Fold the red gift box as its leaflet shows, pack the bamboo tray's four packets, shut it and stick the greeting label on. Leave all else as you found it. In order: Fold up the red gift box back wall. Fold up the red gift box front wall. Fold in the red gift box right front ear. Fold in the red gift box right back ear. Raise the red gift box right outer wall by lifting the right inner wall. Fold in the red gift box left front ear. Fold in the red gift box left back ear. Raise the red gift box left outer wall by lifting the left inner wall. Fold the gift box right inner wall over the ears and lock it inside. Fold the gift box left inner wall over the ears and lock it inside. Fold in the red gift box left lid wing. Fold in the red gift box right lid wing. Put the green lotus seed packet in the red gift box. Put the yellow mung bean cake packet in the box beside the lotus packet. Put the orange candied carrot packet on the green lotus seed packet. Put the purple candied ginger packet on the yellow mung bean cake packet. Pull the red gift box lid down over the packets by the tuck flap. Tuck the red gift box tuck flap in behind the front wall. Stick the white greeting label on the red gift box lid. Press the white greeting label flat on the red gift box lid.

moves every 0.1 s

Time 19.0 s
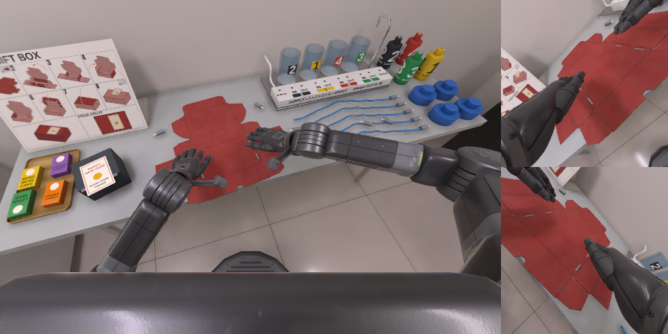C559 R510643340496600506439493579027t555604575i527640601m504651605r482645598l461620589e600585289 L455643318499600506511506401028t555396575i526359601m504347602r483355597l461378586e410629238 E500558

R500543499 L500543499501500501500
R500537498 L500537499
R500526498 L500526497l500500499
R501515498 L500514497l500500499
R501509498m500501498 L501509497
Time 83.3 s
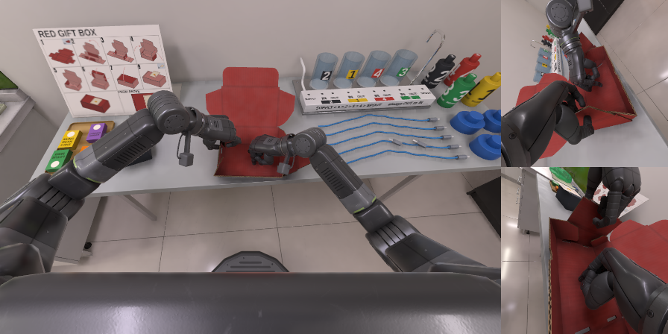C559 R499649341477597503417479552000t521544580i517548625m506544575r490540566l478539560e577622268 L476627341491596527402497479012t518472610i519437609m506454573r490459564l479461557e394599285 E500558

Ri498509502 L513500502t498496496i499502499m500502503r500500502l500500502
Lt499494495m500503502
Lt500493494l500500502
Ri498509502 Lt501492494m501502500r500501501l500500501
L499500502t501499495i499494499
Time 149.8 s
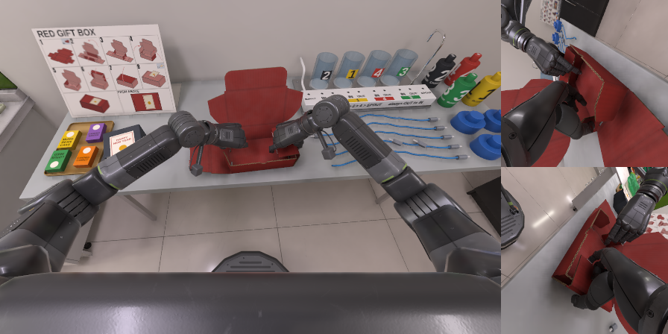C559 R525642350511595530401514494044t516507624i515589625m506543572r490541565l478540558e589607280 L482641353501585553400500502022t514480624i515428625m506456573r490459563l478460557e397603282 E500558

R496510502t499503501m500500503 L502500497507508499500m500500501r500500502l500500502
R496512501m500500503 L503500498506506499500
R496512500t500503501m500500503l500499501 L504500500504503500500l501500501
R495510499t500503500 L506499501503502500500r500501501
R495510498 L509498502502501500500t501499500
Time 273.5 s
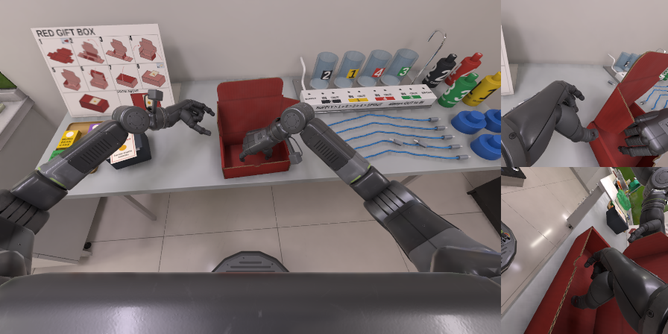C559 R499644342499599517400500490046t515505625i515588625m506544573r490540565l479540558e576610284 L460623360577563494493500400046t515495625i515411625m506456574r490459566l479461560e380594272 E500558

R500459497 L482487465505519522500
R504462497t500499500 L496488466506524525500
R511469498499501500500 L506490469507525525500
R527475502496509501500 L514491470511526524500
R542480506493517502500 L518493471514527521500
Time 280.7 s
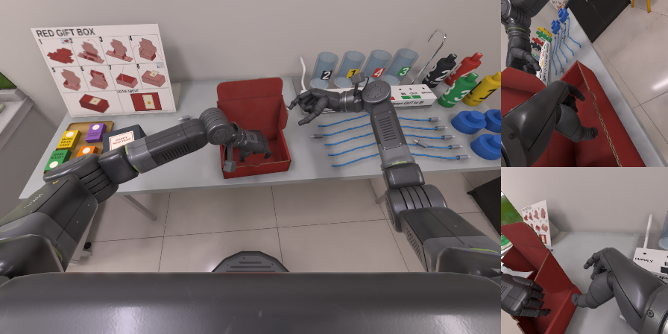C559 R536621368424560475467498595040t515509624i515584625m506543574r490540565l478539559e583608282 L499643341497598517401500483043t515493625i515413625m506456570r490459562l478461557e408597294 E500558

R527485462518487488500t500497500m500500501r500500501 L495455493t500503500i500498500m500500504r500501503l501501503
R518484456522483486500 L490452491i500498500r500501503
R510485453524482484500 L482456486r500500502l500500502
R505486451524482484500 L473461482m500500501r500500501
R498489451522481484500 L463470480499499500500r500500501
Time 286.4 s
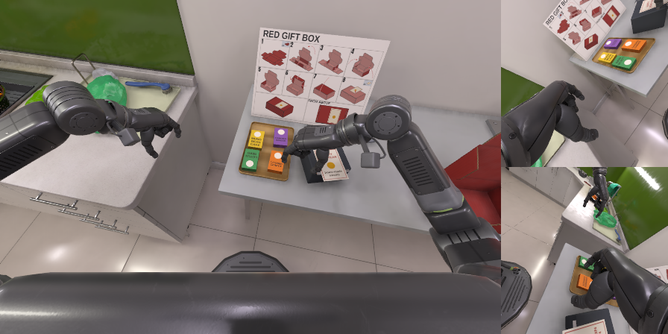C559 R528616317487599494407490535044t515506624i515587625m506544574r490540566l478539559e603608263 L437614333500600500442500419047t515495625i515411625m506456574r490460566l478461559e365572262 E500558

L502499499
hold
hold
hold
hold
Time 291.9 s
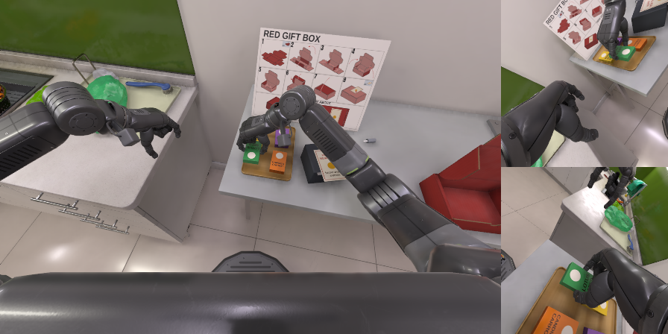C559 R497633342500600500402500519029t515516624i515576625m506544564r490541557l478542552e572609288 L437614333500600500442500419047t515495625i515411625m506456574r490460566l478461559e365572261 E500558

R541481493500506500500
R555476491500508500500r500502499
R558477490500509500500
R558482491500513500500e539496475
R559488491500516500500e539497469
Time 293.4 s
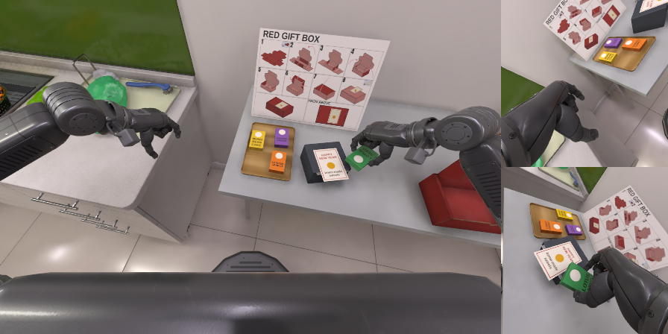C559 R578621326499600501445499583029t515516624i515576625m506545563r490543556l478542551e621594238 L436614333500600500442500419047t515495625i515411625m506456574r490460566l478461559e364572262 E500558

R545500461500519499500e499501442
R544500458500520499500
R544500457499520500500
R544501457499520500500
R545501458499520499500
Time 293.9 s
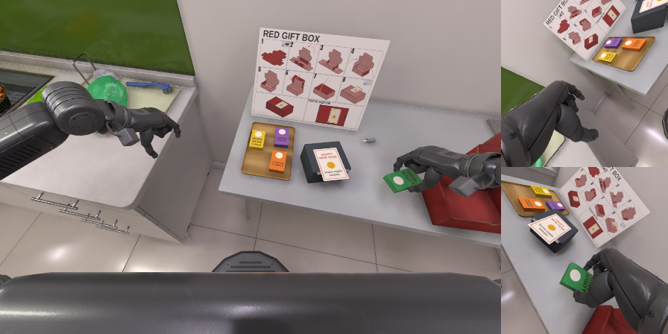C559 R600621307499600501475499597029t515516624i515576625m506545563r490543556l478542551e615598211 L437614333500600500442500419047t515495625i515411625m506456574r490460566l478461559e364572262 E500558

R546501461499519499500
R550502467499517499500
R553503474499514500500
R557503479499512500500
R557503483499511500500
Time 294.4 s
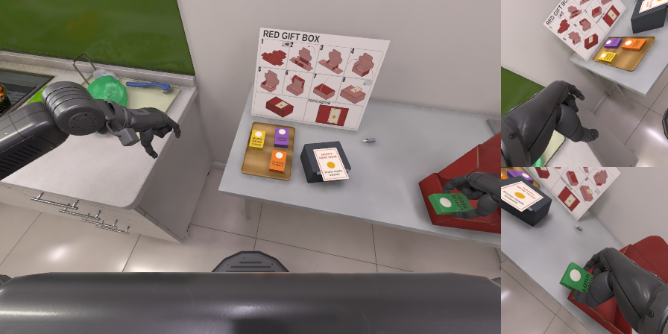C559 R624621291500600501502499600029t515516624i515576625m506545563r490543556l478542551e606601198 L437614333500600500442500419047t515495625i515411625m506456574r490460566l478461559e364572262 E500558

R555503487499510500500
R550504493499510500500t500514498i502485497
R538506509500507499500
R524511524
R511516533
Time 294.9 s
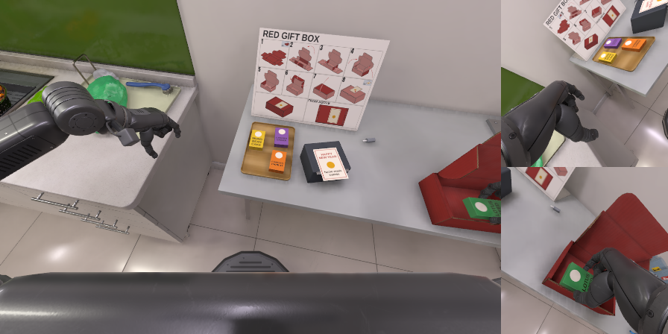C559 R646625291500600501515500599029t514516624i515575625m506545563r490543556l478542551e610600202 L436613333500600500442500419047t515495625i515411625m506456574r490460566l478461559e364572262 E500558

R505521531
R502528521
R500533510
R499534502
R498529500
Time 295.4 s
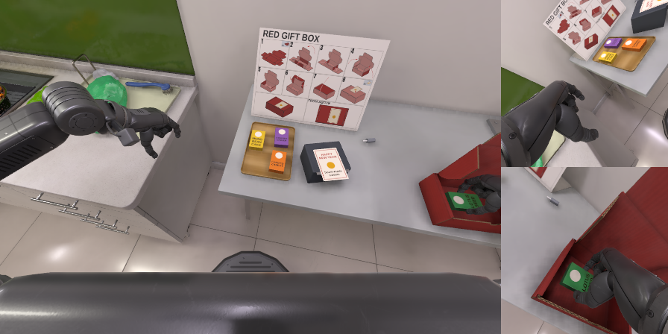C559 R648639299500600500515500599029t514516624i515575625m506545563r490543556l478542551e610602208 L436614333500600500442500419047t515495625i515411625m506456574r490460566l478461559e364572262 E500558

R499523501
R499518501
R499510501
hold
hold
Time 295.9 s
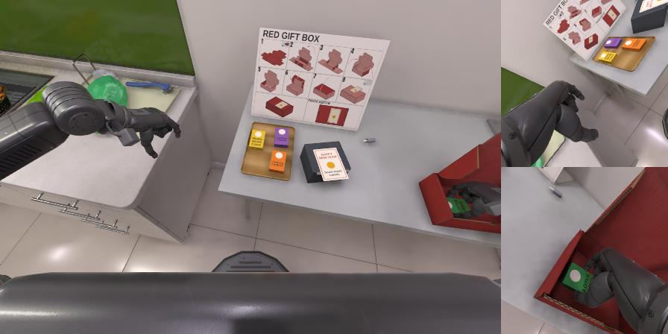C559 R648646300500600500515500599029t514516624i515575625m506545563r490543556l478542551e608605208 L436614333500600500442500419047t515495625i515411625m506456574r490460566l478461559e364572262 E500558

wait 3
R498500501
hold
R498500501
hold
hold
Rt501508499i501492499
Rt500501500i500499500
Rt500499500i500501500
Rt500499500i500501500
Rt500498500i500502500
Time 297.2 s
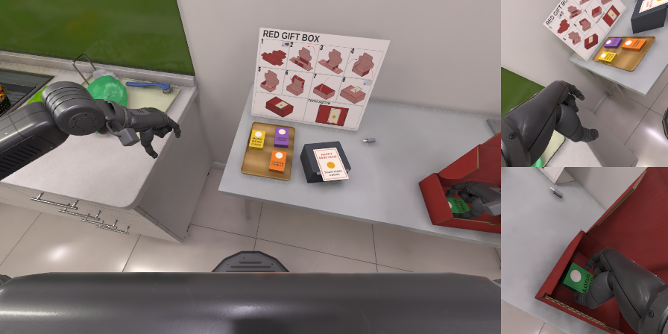C559 R647646300500600500515500599033t514514624i515577625m506545563r490543556l478542551e608605208 L436614333500600500442500419047t515495625i515411625m506456574r490460566l478461559e364572262 E500558

Rt500498500i500502500
Rt501493500i500508500m500499504r500499502l500499501
Rt501495500m500500506r500498506l501498505
Rm500500506r500498504l500498503
Rm500500506r500497504l501498505
R500491501m500499505r500498504l500500503
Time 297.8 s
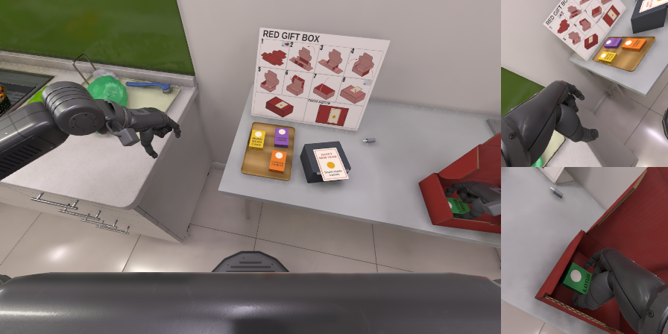C559 R647647300500600500515500599042t514508624i515585625m506544570r490541561l478540555e608605208 L436614333500600500442500419047t515495625i515411625m506456574r490460566l478461559e364572262 E500558

R500472501m500499504
R499456498m500500503l500500502
R498452493r500500502
R495457483
R490466471r500501501l501500501
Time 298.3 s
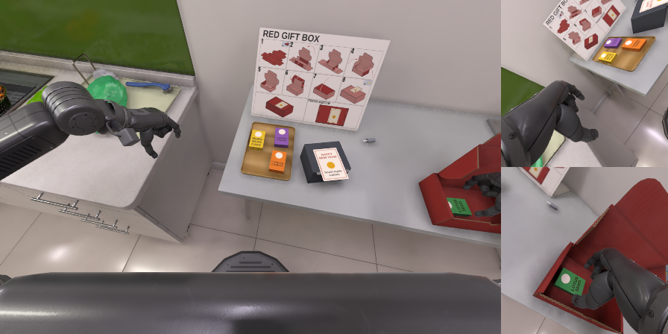C559 R646629297501600501515499599042t515508624i515585625m506544574r490539565l478540559e611600206 L436614333500600500442500419047t515495625i515411625m506456574r490460566l478461559e364572262 E500558

R479476468500498500500r500501501
R464485479500495500500
R451491497500491499500
R442495511500489499500l500499500
R437498519501489499500
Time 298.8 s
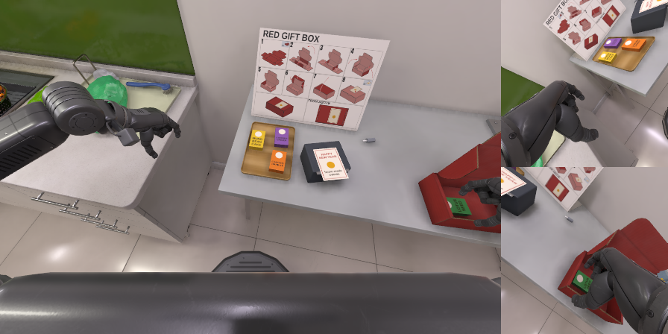C559 R629622290502600501505499600042t515508624i515585625m506544574r490540566l479540559e605602198 L437613333500600500442500419047t515495625i515411625m506456574r490460566l478461559e364572262 E500558

R437498524501489499500
R440498528501487499500
R445498535502483498500
R448498541502479498500
R451498546503478497500
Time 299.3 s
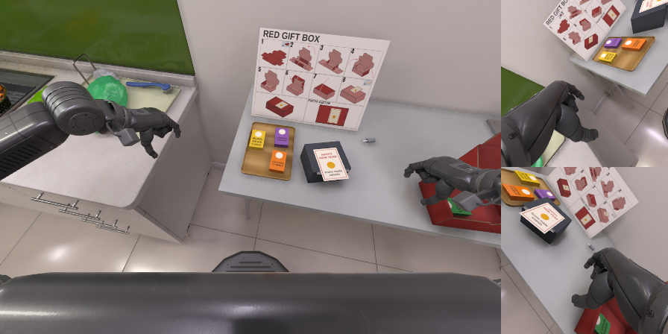C559 R600621305505600504480497598042t515508624i515585625m506544574r490540566l479539559e611601208 L437613333500600500442500419047t515495625i515411625m506456574r490460566l478461559e364572262 E500558

R452499547503478497500
R452499548503479498500
R452499547502479498500
R451499544503479498500e503495563
R449500541503478497500e489510561
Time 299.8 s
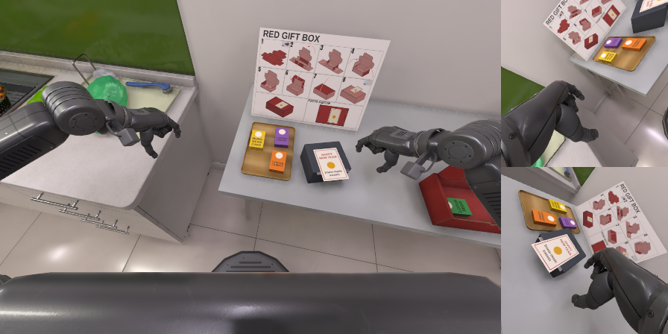C559 R577621327507599510447496584042t515508624i515585625m506544574r490540566l479539559e621594236 L437614333500600500442500419047t515495625i515411625m506456574r490460566l478461559e364572262 E500558

R445501537503478498500e476521560
R442501534503478498500e470522558
R440501532503478498500e465520556
R441501531503478497500
R441502531503478497500
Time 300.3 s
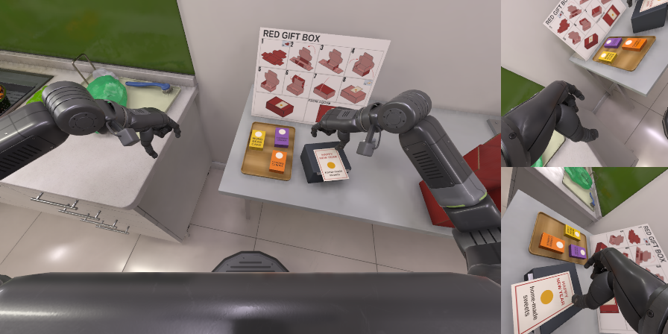C559 R550622344507598516419496559042t515508624i515585625m506544574r490540566l479539559e607603264 L437614333500600500442500419047t515495625i515411625m506456574r490460566l478461559e364572262 E500558

R441503530503478497500
R442504529503479498500
R442507527503481498500
R442512524502485498500
R442519520502488499500
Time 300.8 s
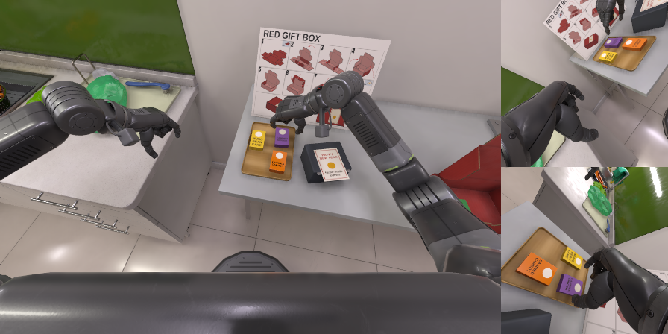C559 R521626358506597522404499529042t515508624i515585625m506544574r490540566l479539559e586604285 L437614333500600500442500419047t515495625i515411625m506456574r490460566l478461559e364572261 E500558

R442523518502490499500
R453521513502492499500
R473512507
hold
hold
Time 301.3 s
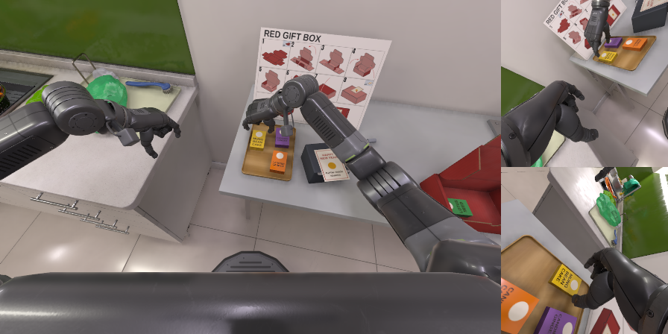C559 R503634364505597524402501518042t515508624i515585625m506544574r490540566l479539559e572604292 L437614333500600500442500419047t515495625i515411625m506456574r490460566l478461559e365572261 E500558

R503499498500500501500
hold
hold
hold
hold
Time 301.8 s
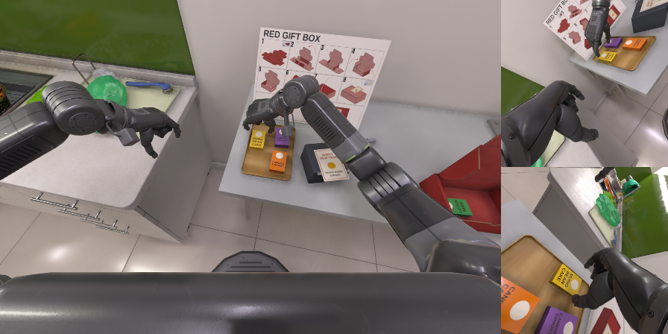C559 R503634364504597524402500518042t515508624i515585625m506544574r490540566l479539559e571604292 L437614333500600500442500419047t515495625i515411625m506456574r490460566l478461559e364572261 E500558

R502498499
R503498498
hold
hold
hold
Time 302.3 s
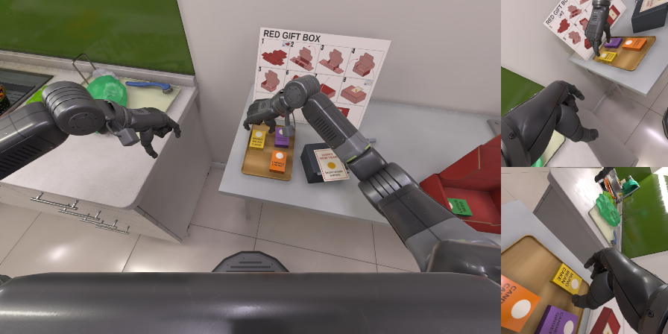C559 R503634364504597524402500518042t515508624i515585625m506544574r490540566l479539559e572604292 L437614333500600500442500419047t515495625i515411625m506456574r490460566l478461559e364572261 E500558

Re496503498
Re489509495
Re483514492
Re479515492
Re478514492
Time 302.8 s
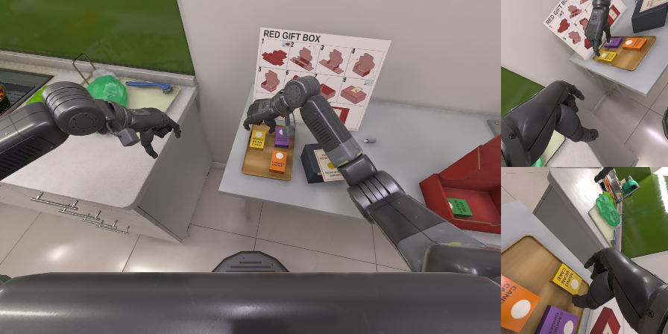C559 R503634364504597524402500518042t515508624i515585625m506544574r490540566l479539559e566609290 L437614333500600500442500419047t515495625i515411625m506456574r490460566l478461559e364572261 E500558

hold
hold
Re497501499
hold
hold
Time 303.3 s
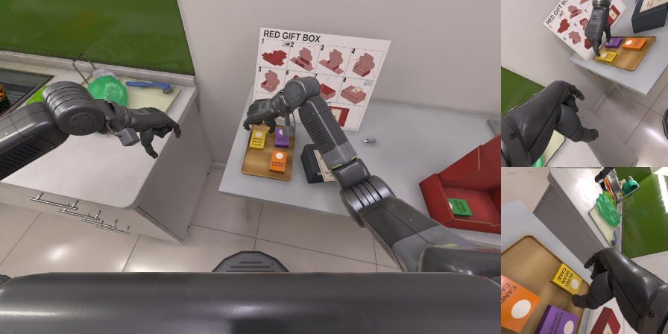C559 R503634364504597524402500518042t515508624i515585625m506544574r490540566l479539559e562611288 L437614333500600500442500419047t515495625i515411625m506456574r490460566l478461559e365572261 E500558

hold
R501510499t500498500i500502500e505500499
R501520499e510500498
R502524499e513499498
R501520499e511498499
R501517499e507499499
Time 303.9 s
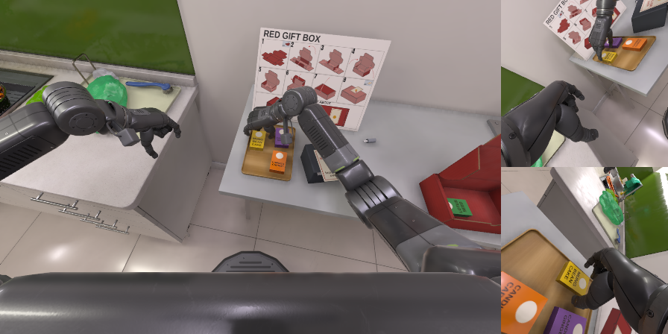C559 R503642364505597524402500518044t514506624i515587625m506544574r490540566l479539559e566611288 L437614333500600500442500419047t515495625i515411625m506456574r490460566l478461559e364572261 E500558

R501515499
R501509499
hold
hold
hold
Rt500503500i500497500
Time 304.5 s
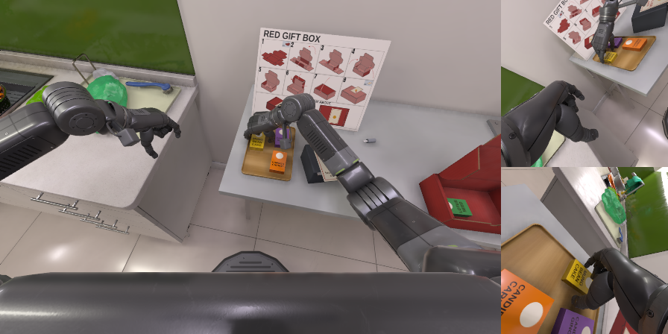C559 R503646364504597524402500518044t514506624i515587625m506544574r490540566l479539559e567611287 L437614333500600500442500419047t515495625i515411625m506456574r490460566l478461559e365572261 E500558

Rt500509500i500491500
Rt500512500i500488500
Rt500511500i500489500
Rt501500500i501497500m500500499
Rt501503500i501495500m500500497r500500498l500501498
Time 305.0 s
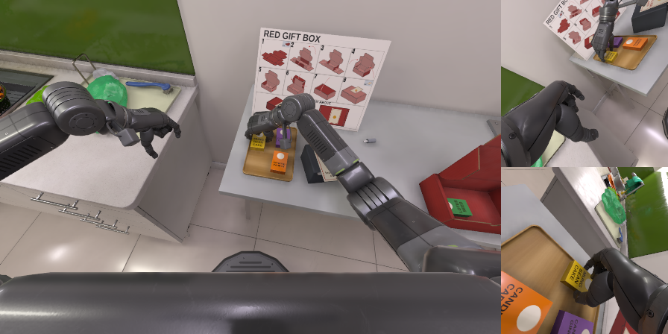C559 R503646364504597524402500518031t515515624i515578625m506544574r490540566l479539559e567611287 L437614333500600500442500419047t515495625i515411625m506456574r490460566l478461559e365572261 E500558

Rt501509499i501490499r500500497l501500497
Ri501490499m500500497
R501497499t501515498i502484497m500500497r500500497l501500497
R501487499i502484497m500500497r500500497
R501475499m500500497l500500498
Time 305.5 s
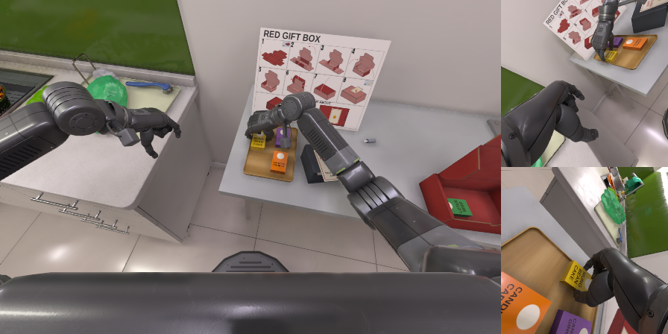C559 R503643364504597524402500518028t515517624i516576625m506544569r490540561l479539555e567611287 L437614333500600500442500419047t515495625i515411625m506456574r490460566l478461559e365572261 E500558

R501467499t501515497m500500497r500500497l500500498
R500468499m500500497l500500498
R501479499
R501490500m500500497r500501498l500501498
hold
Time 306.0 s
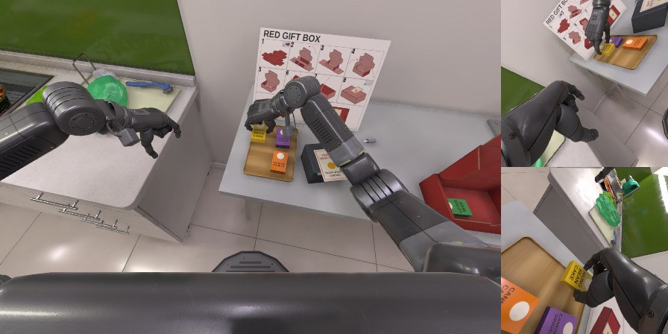C559 R503634364504597524402500518028t515517624i516576625m506544565r491540558l479540552e568608290 L437614333500600500442500419047t515495625i515411625m506456574r490460566l478461559e365572261 E500558

hold
Rm500501498r499501499l500501499
R512493495500502500500
R532484489500505500500
R550477484500508500500r500501499l500501500
R557475481500509500500
